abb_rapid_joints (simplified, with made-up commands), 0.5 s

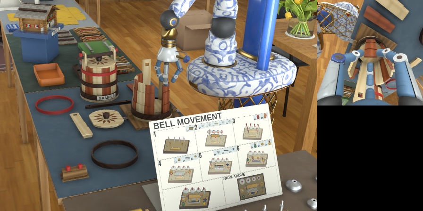R joints -55 20 -48 129 22 40 2, 388 70 186, -1 0 -100, 98 -20 -1, 35, tips 0 -25 146, 22 13 147, -22 13 147. Torso joints 576. Base. Camera 1337 1449 899, -50 -75 -44, -84 53 4
MoveAbsJ [-54.8,19.5,-48.0,129.4,22.5,40.3,2.2], v10, fine, tool0;
g_MoveTo 34.9;
Set_thumb [0.0,-25.5,146.5];
Set_index [22.2,12.7,146.7];
Set_middle [-22.0,12.6,146.5];
Set_torso [575.7];
Set_base [0.0,0.0,0.0];

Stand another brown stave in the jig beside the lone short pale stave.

MoveAbsJ [-53.6,23.2,-46.7,130.0,27.2,37.7,-0.7], v50, fine, tool0;
Set_thumb [0.0,-25.7,146.6];
Set_index [22.7,13.2,146.6];
Set_middle [-22.4,12.6,146.3];
Set_base [0.2,-0.1,0.0];
